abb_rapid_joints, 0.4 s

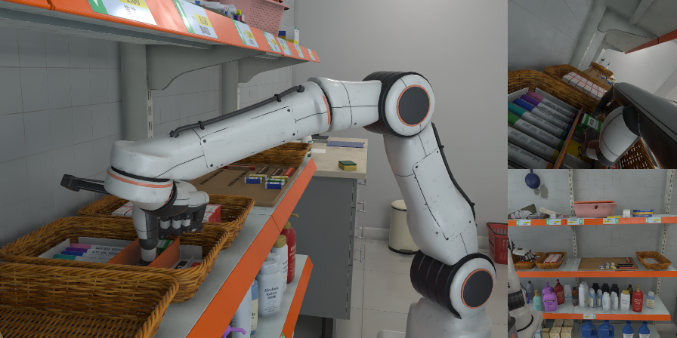R joints -36 20 87 -95 125 85, 587 123 33, 17 -33 -93, 3 -94 34, 12, tips 25 44 154, 25 90 156, 9 64 89, -14 61 79, -31 59 72. Torso joints 404. Base. Camera 223 937 357, 22 -96 -19, -97 -23 1
MoveAbsJ [-35.8,20.2,87.0,-94.7,125.0,84.9], vmax, fine, tool0;
g_MoveTo 11.7;
Set_thumb [24.7,43.9,154.3];
Set_index [24.6,89.6,156.4];
Set_middle [9.2,64.1,88.5];
Set_ring [-14.3,60.6,79.3];
Set_little [-31.2,59.5,72.2];
Set_torso [403.8];
Set_base [0.0,0.0,0.0];

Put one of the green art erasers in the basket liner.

MoveAbsJ [-35.7,20.3,87.3,-94.3,124.4,85.5], vmax, fine, tool0;
g_MoveTo 0.0;
Set_thumb [25.7,51.9,151.1];
Set_index [25.3,83.5,154.5];
Set_ring [-14.8,60.3,79.7];
Set_little [-30.6,59.4,72.3];
Set_base [0.0,-0.2,0.0];
